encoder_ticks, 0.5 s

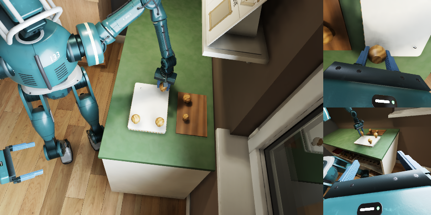R joints 29 34 -12 105 -71 86 -54, 425 -118 237, -7 95 -32, 100 8 2, 110. L joints 16 123 -71 116 110 -33 127, 178 545 61, 0 -1 -100, -66 -75 1, 44. Torso joints 372. Base. Camera 862 98 1165, -43 30 -85, 41 91 11
2379,2433,1913,3243,1235,3027,1432,110,2229,3450,1237,3368,3303,1670,3494,44,372,0,0,2048

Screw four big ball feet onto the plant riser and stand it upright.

2379,2433,1913,3243,1235,3027,1432,110,2223,3440,1237,3362,3295,1677,3500,33,372,0,0,2048
